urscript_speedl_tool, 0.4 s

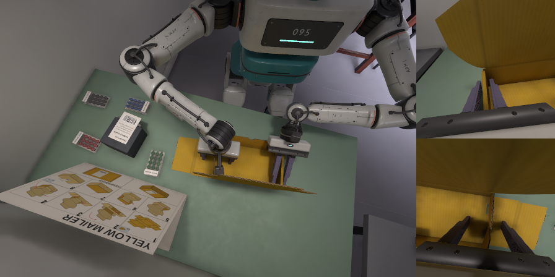R 32 747 187, 0 100 0, -99 0 17, 90. L 247 722 90, -14 58 -80, -99 0 17, 24. Base. Camera 1501, 0 94 34, 100 0 0

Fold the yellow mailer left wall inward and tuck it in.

speedl(in_tool([0.000, 0.000, 0.000, 0.00, 0.00, 0.00]), a=5) # right
rq_move(75) # right
speedl(in_tool([-0.001, -0.001, 0.001, -0.01, -0.01, 0.00]), a=5) # left
rq_move(240) # left
set_base([0.000, 0.000, 0.000])
